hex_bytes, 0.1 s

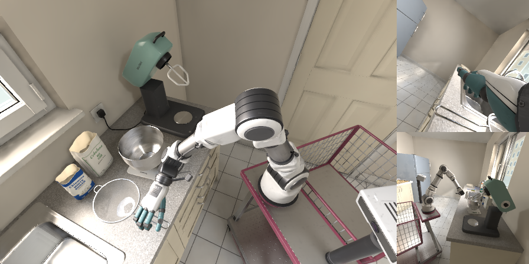R -191 715 226, -19 88 -43, -40 -47 -78, 0, tips 64 96 80, 23 81 105, 5 84 111, -13 79 106. Camera 809, -3 74 67, 100 4 0

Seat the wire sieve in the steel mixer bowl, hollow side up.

7ED7AA8A27FE7F5813FFF800800800800800800800800800800800800
